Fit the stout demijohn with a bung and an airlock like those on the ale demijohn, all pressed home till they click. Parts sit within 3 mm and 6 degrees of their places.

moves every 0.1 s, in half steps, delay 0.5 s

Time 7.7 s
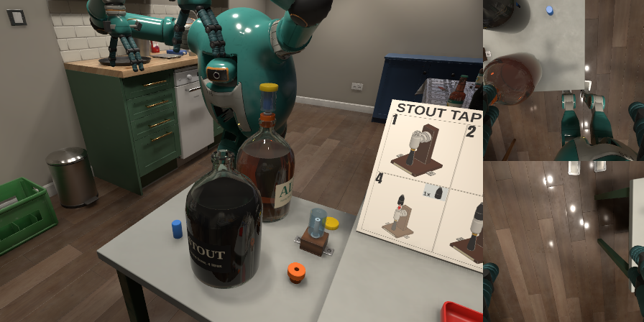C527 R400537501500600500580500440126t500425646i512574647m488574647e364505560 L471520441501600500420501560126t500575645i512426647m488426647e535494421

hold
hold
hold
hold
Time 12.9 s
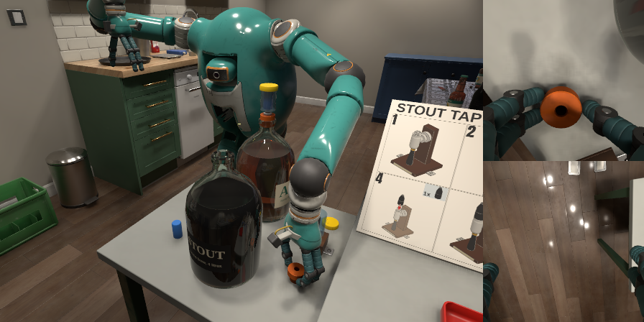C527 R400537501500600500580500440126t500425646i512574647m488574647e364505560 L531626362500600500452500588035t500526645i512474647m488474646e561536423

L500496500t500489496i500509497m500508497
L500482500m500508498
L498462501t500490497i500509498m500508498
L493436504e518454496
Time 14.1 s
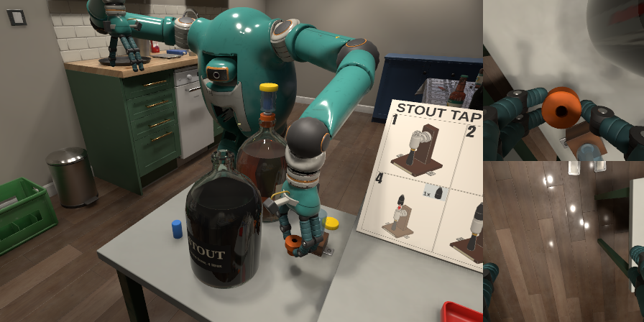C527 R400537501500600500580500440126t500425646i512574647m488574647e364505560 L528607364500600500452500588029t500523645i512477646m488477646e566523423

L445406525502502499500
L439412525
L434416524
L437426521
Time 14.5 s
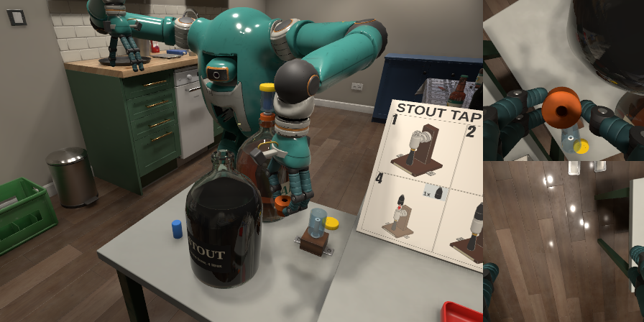C527 R400537501500600500580500440126t500425646i512574647m488574647e364505560 L520581368500600499452500588029t500523645i512477646m488477646e569513424

L443436517
L458454512
L471470508
L485484505
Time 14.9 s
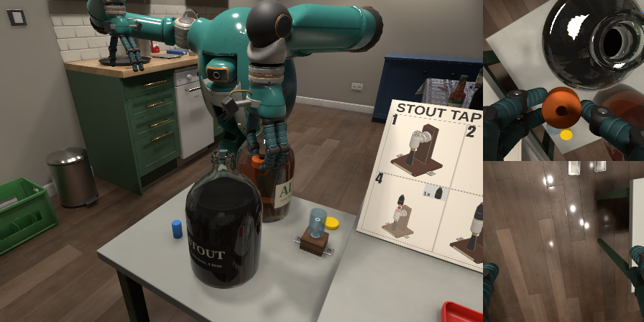C527 R400537501500600500580500440126t500425646i512574647m488574647e364505560 L510563373500600500453500588029t500523645i512477646m488477646e565507423

hold
hold
hold
L489512493
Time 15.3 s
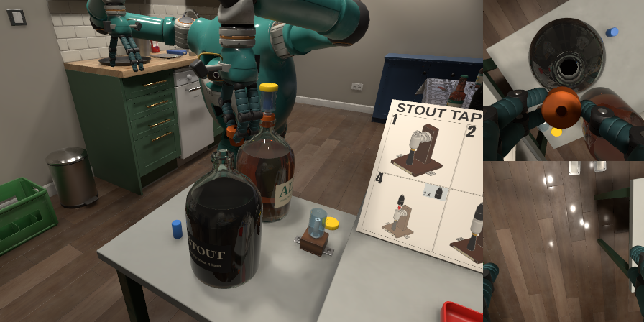C527 R400537501500600500580500440126t500425646i512574647m488574647e364505560 L497549376500600500453500588029t500523645i512477646m488477646e556504421

L480524490499500503500
L476532491
L480530492e486506496
L490530495
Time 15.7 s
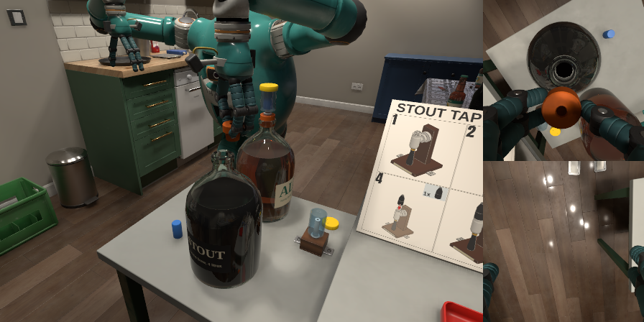C527 R400537501500600500580500440126t500425646i512574647m488574647e364505560 L495547377500600500453500588029t500523645i512477646m488477646e554503420

L496526499t500493498i500506498m500506498
L500514500t500497499i500502499m500502499
Lt500501500i500499500m500499500
Lt500502500i500498500m500498500
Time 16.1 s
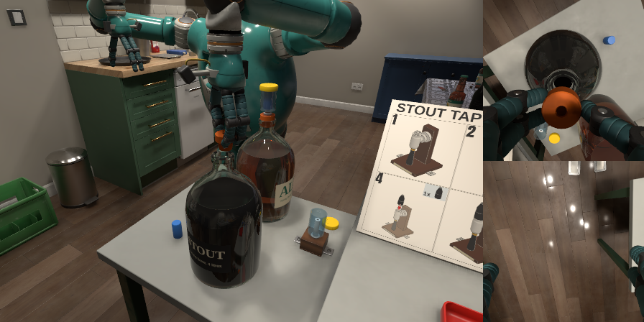C527 R400537501500600500580500440126t500425646i512574647m488574647e364505560 L491553375499600500453500588029t500523645i512477646m488477646e551505420

Lt500503500i500497500m500497500
Lt500503500i500496500m500496500
L500500500t500504500i500496500m500496500
Lt500504500
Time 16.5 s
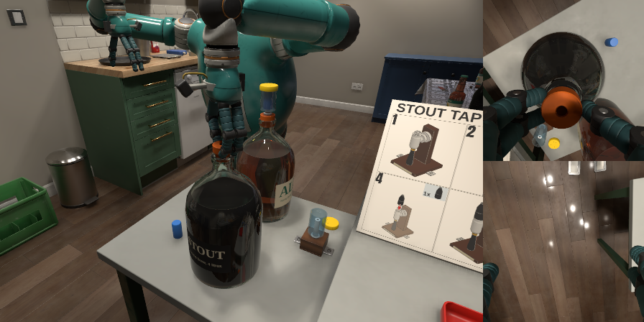C527 R400536501500600500580500440126t500425646i512574647m488574647e363506560 L491557375499600499453500588031t500524645i512476646m488476646e551506419

Lm500498500
hold
L500498500
L500486500
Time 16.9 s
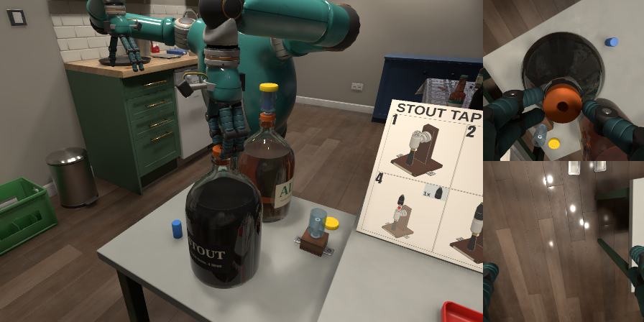C527 R400537501500600500580500440126t500425646i512574647m488574647e363506560 L491557375499600499453500588038t500528645i512472646m488473646e551506419

L499474503
L492476513
L486486526
L482496529501500497500
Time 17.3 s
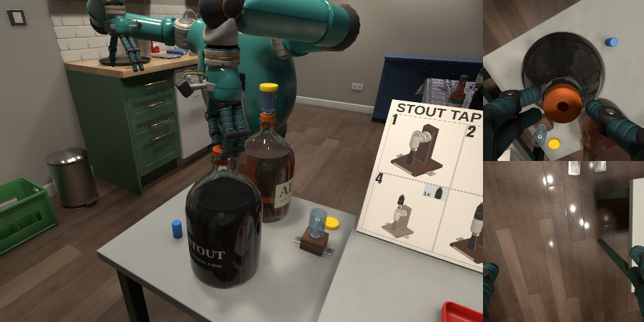C527 R400537501500600500580500440126t500425646i512574647m488574647e363506560 L491557375499600499453500588044t500531645i512470646m488471646e551506419

L486500526
L492502515
hold
L500500500
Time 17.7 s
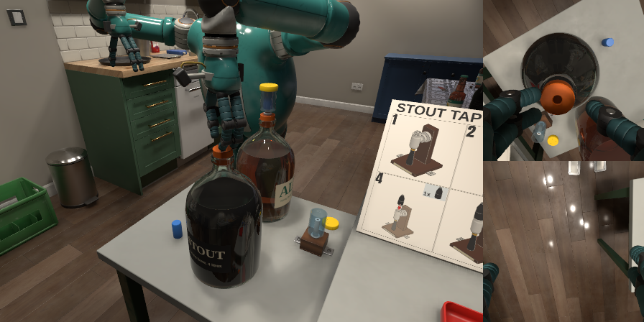C527 R400537501500600500580500440126t500425646i512574647m488574647e363506560 L489553377499600499453500588044t500531645i512470646m488470646e550505419

hold
hold
L500506500
L500510500
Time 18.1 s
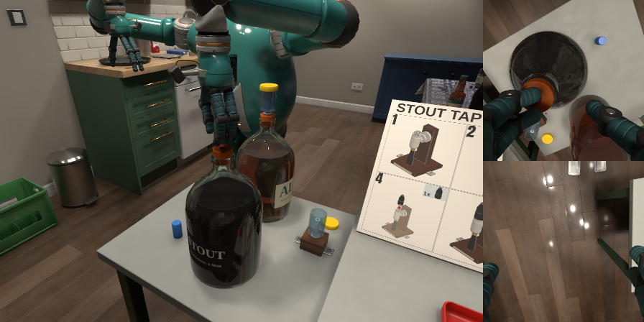C527 R400537501500600500580500440126t500425646i512574647m488574647e363506560 L487552381500600500453500588044t500531645i512470646m488470646e550505419

L500512500
L499510498
L500512500
L500516500
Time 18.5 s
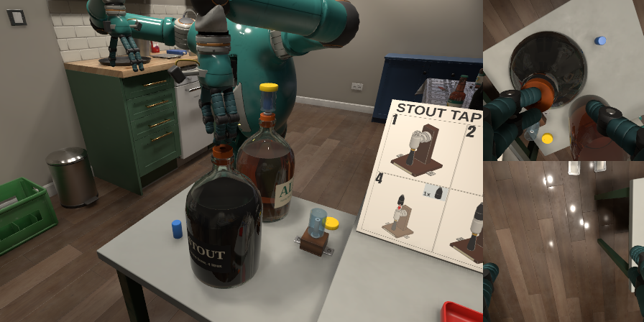C527 R400537501500600500580500440126t500425646i512574647m488574647e363506560 L487552381500600500453500588044t500531645i512470646m488470646e550505419

L500520500m500499501
L500524500i500499501
L500528500m500498502
L500532500
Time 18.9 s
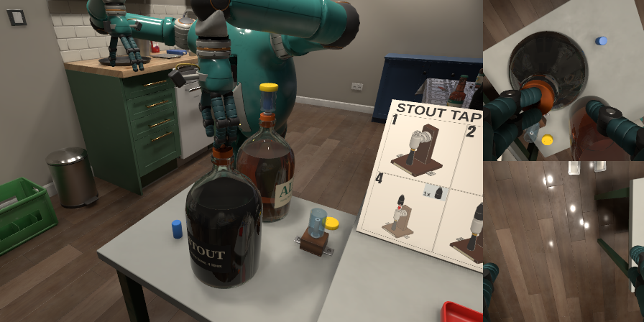C527 R400536501500600500580500440126t500425646i512574647m488574647e363506560 L487554381500600500452500588043t500531645i512471646m488471646e550505419

L500538500i500498502
L500540500m500497503
L498544501
R498502494 L499504496502500499500i500497503m500496504
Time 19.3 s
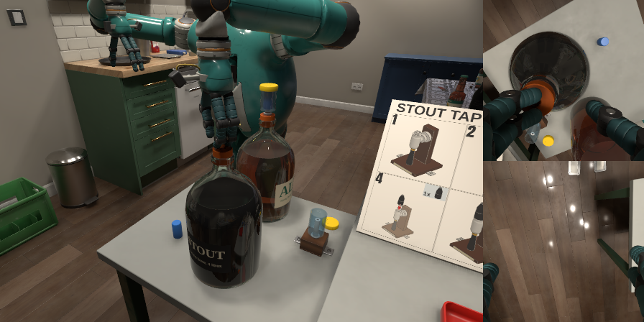C527 R400537501500600500580500440126t500425646i512574647m488574647e363506560 L487555381500600498452502588043t500531645i512471645m488471645e551505419

hold
Li500497502m500496503
L502506499i500498501
Lm500496501
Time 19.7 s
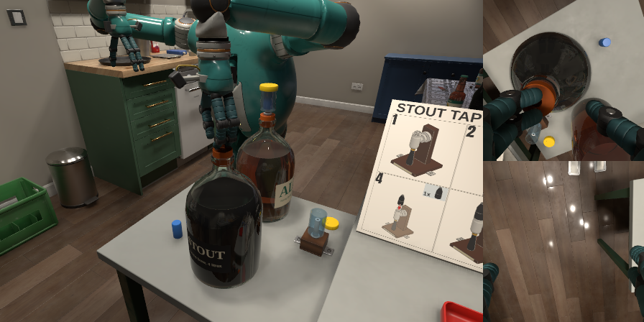C527 R400537502500600500580500440126t500425646i512574647m488574647e363506560 L487555381501600496452503588043t500531645i512471645m488472645e551506419

Li500500499
L504502499t500505500i500495499m500490500
R502500499 L506486498t500510500i500489498m500483499
L517468501i500491499m500482499
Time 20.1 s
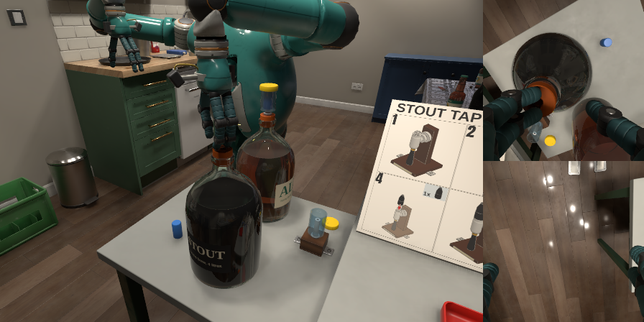C527 R400537501500600500580500440126t500425646i512574647m488574647e363506560 L487554380501600496452504588044t500531645i512470648m488471648e550505419

L544458504501500502500m500494499
L573472509i500499500m500502499
L592502511m500505500
L597532512503502501500
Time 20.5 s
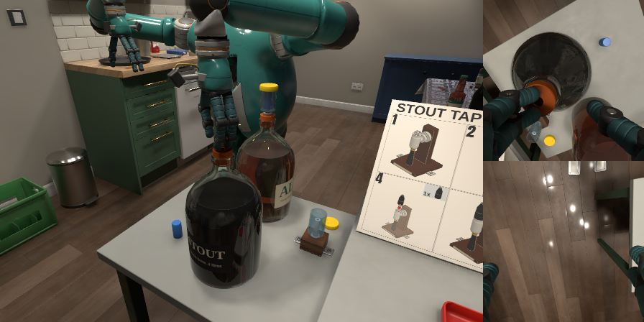C527 R400537501500600500580500440126t500425646i512574647m488574647e363506560 L487554380501600497452503588050t500533645i512467647m488466648e550505419

L594554510m500502500
L585566509
L579572509502500499500
L575578509
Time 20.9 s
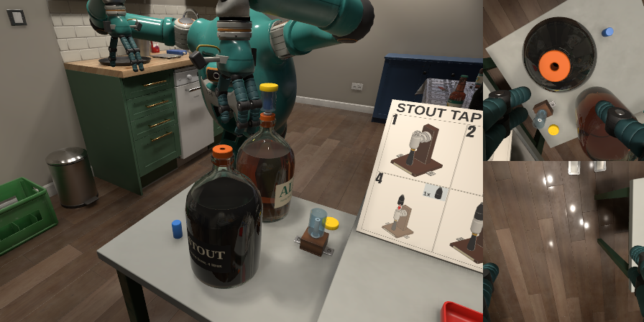C527 R400537501500600500580500440126t500425646i512574647m488574647e363506560 L499547382500600497452503588065t500541645i512460646m488457647e558502422

L570584508502500499500
L568588507
L563588506
L561586505503500501500
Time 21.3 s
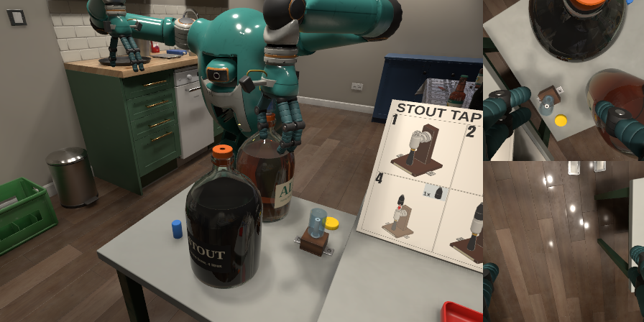C527 R400537501500600500580500440126t500425646i512574647m488574647e363506560 L519559384500600498453501588064t500541645i512460646m488460647e577502429

L552580504
L544570504
L530550502
L520532502
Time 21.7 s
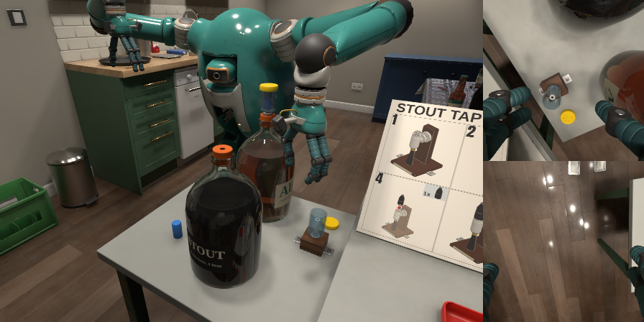C527 R400537501500600500580500440126t500425646i512574647m488574647e363506560 L534578386500600500453500588064t500541645i512460646m488460647e586501436

hold
hold
L500500500
hold
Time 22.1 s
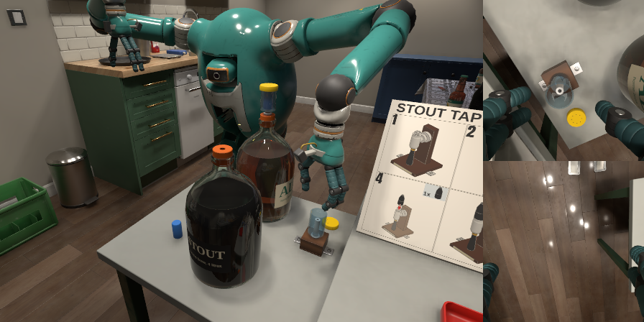C527 R400537501500600500580500440126t500425646i512574647m488574647e363506560 L545594388499600501453499588064t500541645i512460646m488460647e589503438

L500506500t500495500i500505500m500505500
L501518502
L501530502t500495500i500505500m500505500
L499538503t500495500i500505500m500505500
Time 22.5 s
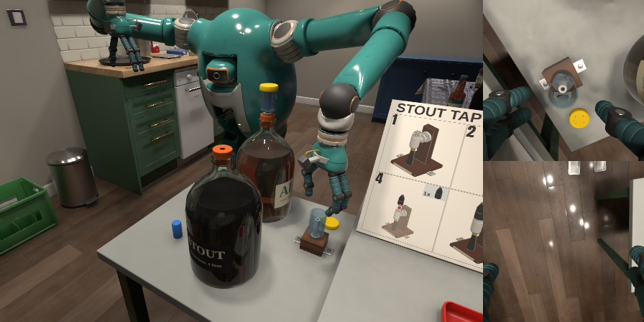C527 R400537501500600500580500440126t500425646i512574647m488574647e363506560 L547597388499600501453499588064t500541645i512460646m488460647e590504438

L499540503t500496500i500505500m500505500e488510489
L500536500i500502500m500502500e490514489
L497526499i500501500m500502500e496516493
L501516502t500496499i500503499m500503499e495508497
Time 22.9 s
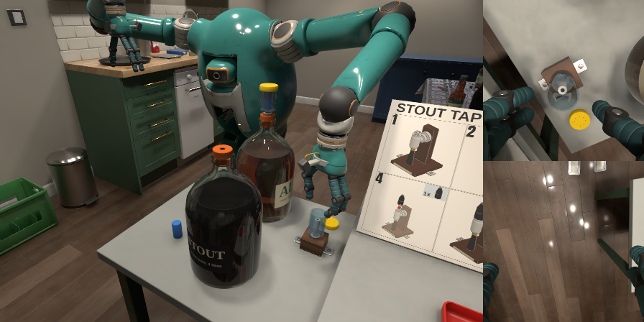C527 R400537501500600500580500440126t500425646i512574647m488574647e363506560 L547600388499600501453499588056t500537645i512464647m488463647e590504438

Lt500499500i500501500m500502500
Li500501500m500501500
Lt500496500i500504500m500504500
Lt500496500m500505500
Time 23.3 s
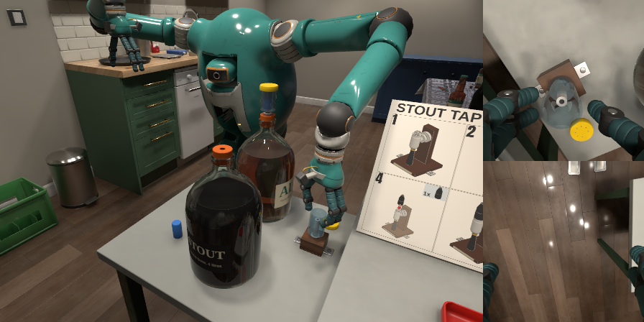C527 R400537501500600500580500440126t500425646i512574647m488574647e363506560 L547608388499600501453499588048t500533645i512468647m488467647e588507435

Lt500496500i500505500
Lt500496500i500504500m500505500
Lt500496500i500504500m500504500
Lt500499500i500504500m500505500
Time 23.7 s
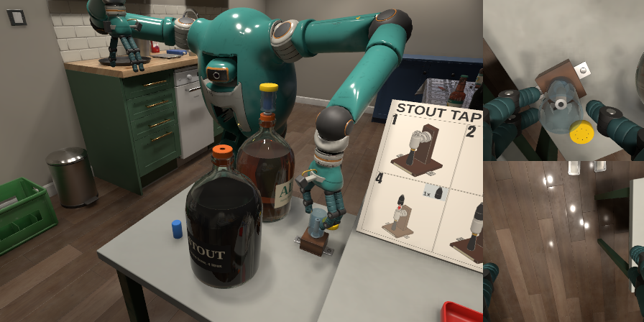C527 R400537501500600500580500440126t500425646i512574647m488574647e364506560 L547609388499600501453499588045t500531645i512469646m488469646e587508435

Lt500499500i500501500m500501500
Lt500494498i500504499m500504499
Lt500488497i500507498m500507498
Lt500486496i500509498m500509497
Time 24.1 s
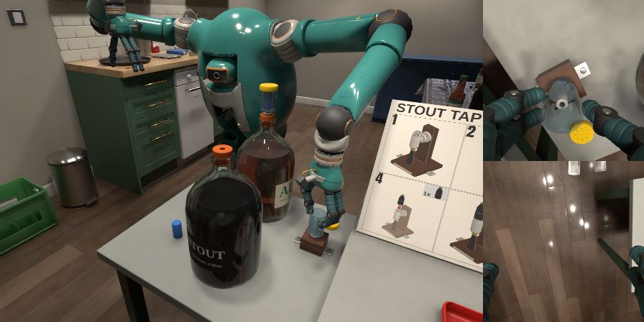C527 R400537501500600500580500440126t500425646i512574647m488574647e364506560 L547609388499600501453499588035t500526645i512474646m488475646e587508435

L500494500i500510497m500510497
L500480500m500511497
L500464500
L501454502t500487496
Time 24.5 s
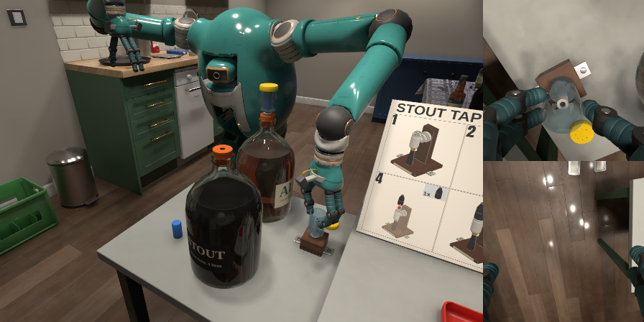C527 R400537501500600500580500440126t500425646i512574647m488574647e364506560 L547609388499600501453499588034t500526645i512475646m488476647e587508435

L498448501
L493444498
L484438495
L470426491
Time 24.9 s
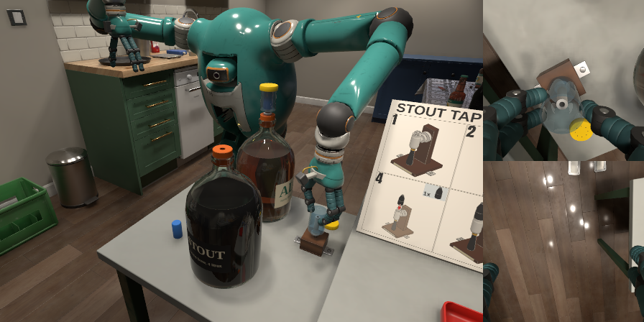C527 R400537501500600500580500440126t500425646i512574647m488574647e364506560 L547606388499600501453499588032t500525645i512476646m488476646e588507435

L458416489
L449416488
L442418486
L437420483
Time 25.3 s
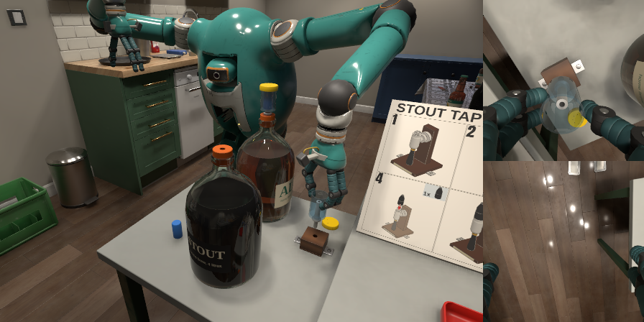C527 R400537501500600500580500440126t500425646i512574647m488574647e364506560 L545594388499600501453499588032t500525645i512476646m488476646e590503438

L434422484
L430426486
L429428484e444500464
L431428483e436494467
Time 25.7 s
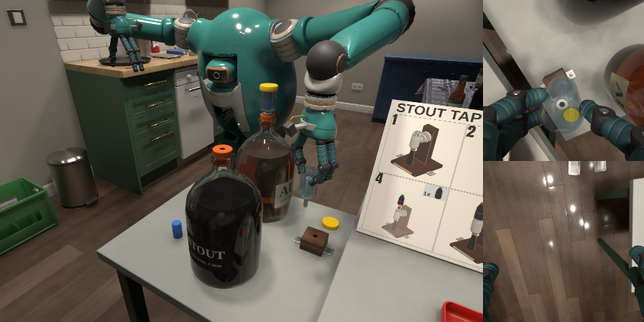C527 R400537501500600500580500440126t500425646i512574647m488574647e364506560 L536576385499600500453499588032t500525645i512476646m488476646e588500437

L430424486
L430426488
L433428489
L442434490500500500500
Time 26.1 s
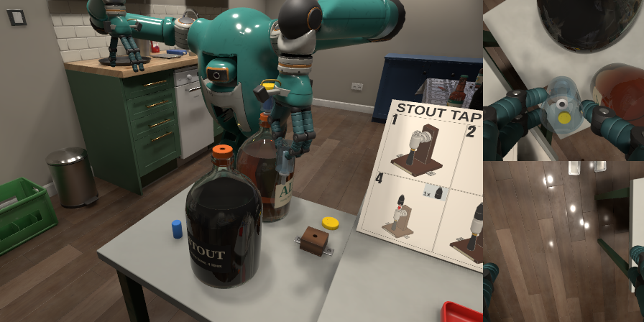C527 R400537501500600500580500440126t500425646i512574647m488574647e364506560 L521559382499600501453499588032t500525645i512476646m488476646e579502431

L453444493
L466462494
L480476496
L492488496
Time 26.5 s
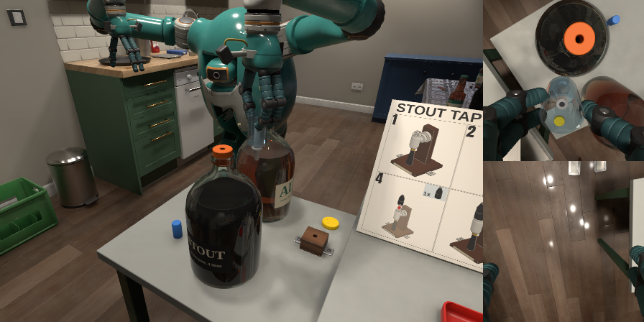C527 R400537501500600500580500440126t500425646i512574647m488574647e364505560 L505542378499600501453499588032t500525645i512476646m488476646e565501424

L497498499
hold
hold
L488508496
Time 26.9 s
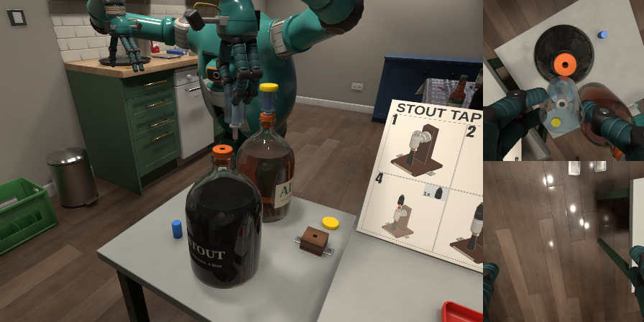C527 R400537501500600500580500440126t500425646i512574647m488574647e364505560 L496532377499600501453499588032t500525645i512476646m488476646e552497421

L478516491
L478518491
L484514495
L492512496
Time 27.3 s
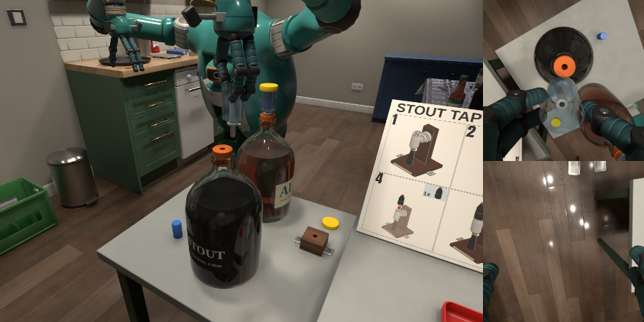C527 R400537501500600500580500440126t500425646i512574647m488574647e364505560 L495531376499600501453499588032t500525645i512476646m488476646e550497421

L497510499
L500510500
L500508500
L500508500
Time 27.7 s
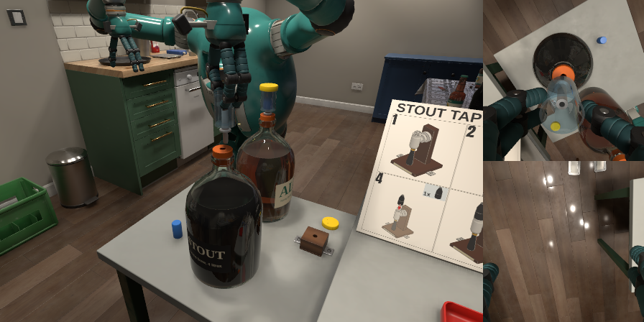C527 R400537501500600500580500440126t500425646i512574647m488574647e364505560 L491534375499600501453499588032t500525645i512476646m488476646e547498420

L500508500
L500508500
hold
R499500498
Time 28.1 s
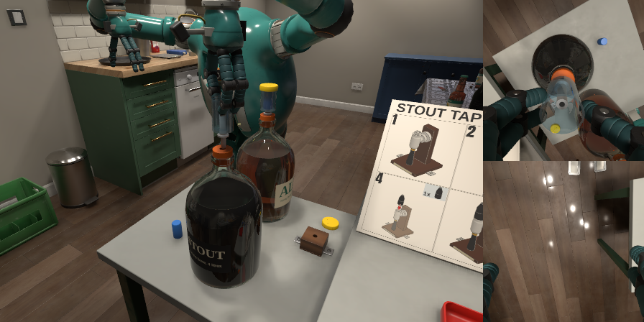C527 R400537501500600500580500440126t500425646i512574647m488574647e364505560 L491536374499600500453499588032t500525645i512476646m488476646e546499420

hold
L502506499
L502496499
L502486499
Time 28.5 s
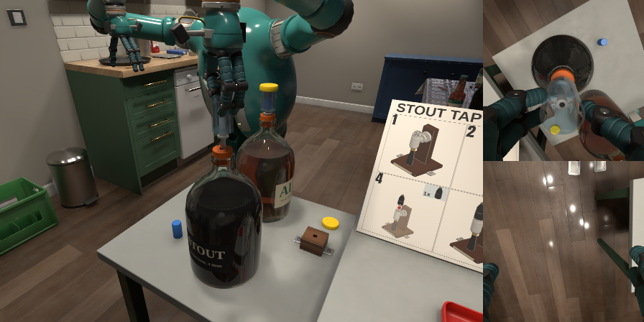C527 R400537501500600500580500440126t500425646i512574647m488574647e364505560 L491537375499600500453500588032t500525645i512476646m488476646e546499420

L507476502
L515474508501500502500
L522480509
L522488509
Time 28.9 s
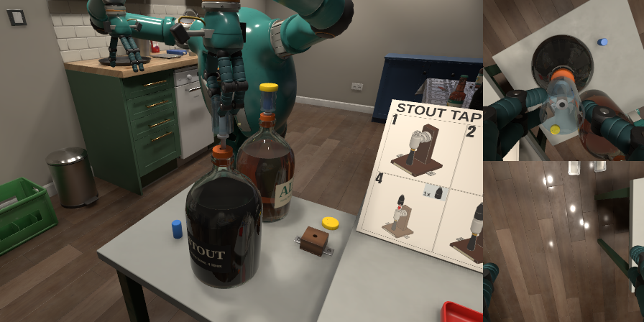C527 R400537501500600500580500440126t500425646i512574647m488574647e364505560 L491536374499600500453499588032t500525645i512476646m488476646e546499420

L513494506
hold
hold
L487508494
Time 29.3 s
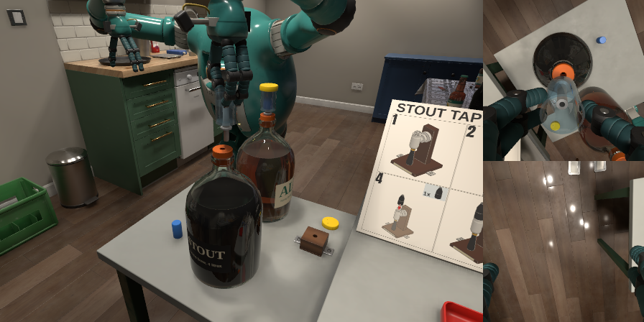C527 R400537501500600500580500440126t500425646i512574647m488574647e364505560 L493532375499600501453499588032t500525645i512476646m488476646e547498420

L477518489
L478520491
L484516495499500498500
L492512496
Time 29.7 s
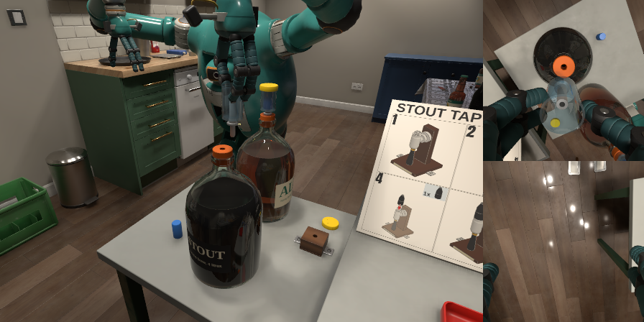C527 R400537501500600500580500440126t500425646i512574647m488574647e364505560 L495531376499600501453499588032t500525645i512476646m488476646e550497421

L497510499
L499510498
L500510500
L500510500
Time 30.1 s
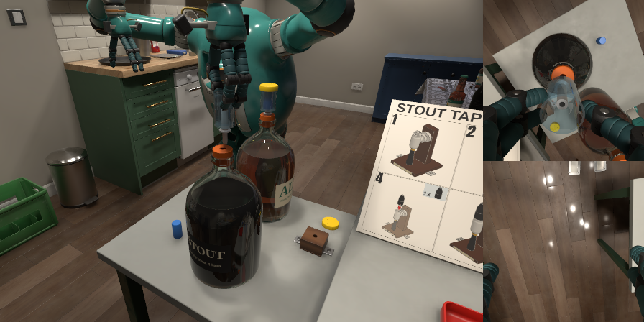C527 R400537501500600500580500440126t500425646i512574647m488574647e364505560 L491534375499600501453499588032t500525645i512476646m488476646e547498420

L500510500
hold
hold
L502498499
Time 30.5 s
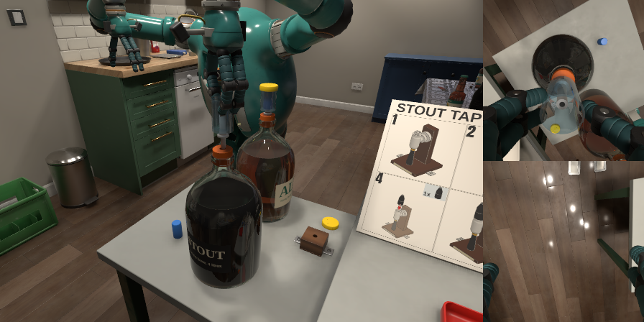C527 R400537501500600500580500440126t500425646i512574647m488574647e364505560 L491536374499600500453499588032t500525645i512476646m488476646e546499420

L500490500
L497492499
L497498499
L497506499
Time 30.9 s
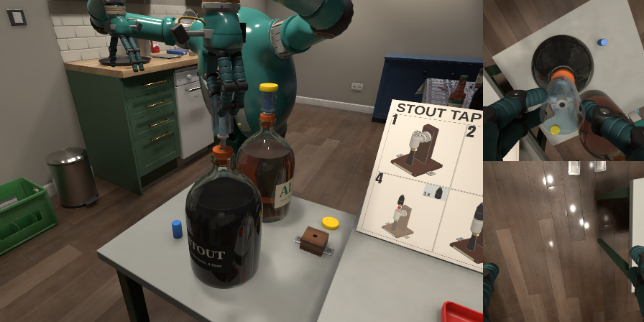C527 R400537501500600500580500440126t500425646i512574647m488574647e364505560 L491537374499600500453500588032t500525645i512476646m488476646e546500420

L499508498
L500510500
L500510500
hold
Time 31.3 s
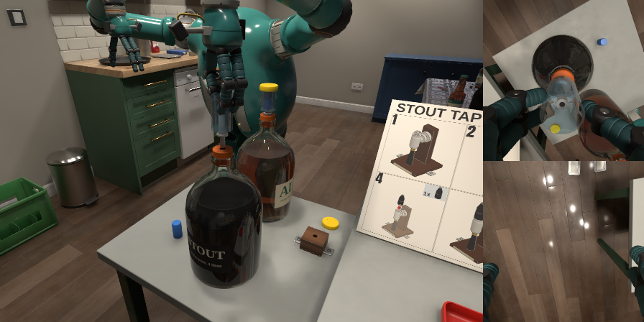C527 R400537501500600500580500440126t500425646i512574647m488574647e364505560 L490535374499600501453499588032t500525645i512476646m488476646e545499420

hold
hold
L502500499
L502492499
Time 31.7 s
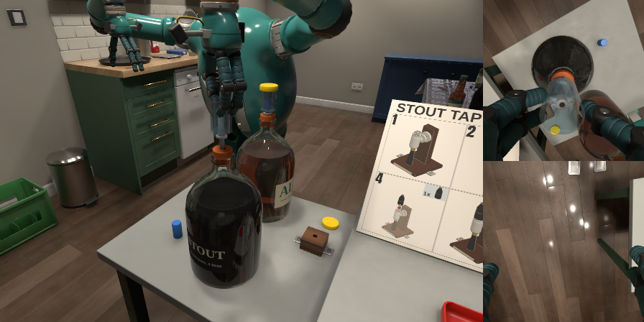C527 R400537501500600500580500440126t500425646i512574647m488574647e364505560 L490537374499600500453499588032t500525645i512476646m488476646e545500420

L503490501
L506492504
L505500503
L503506501
